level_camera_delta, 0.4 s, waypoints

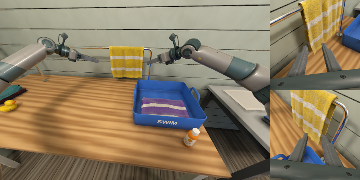R 112 215 629, -57 47 67, 76 0 65, 39. L -291 216 667, 68 47 56, 64 0 -77, 39. Base. Head 6 36. Camera 505, 0 59 81, 100 0 0

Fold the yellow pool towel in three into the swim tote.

R452514602500509500500 L576518590 B500500500 E499501
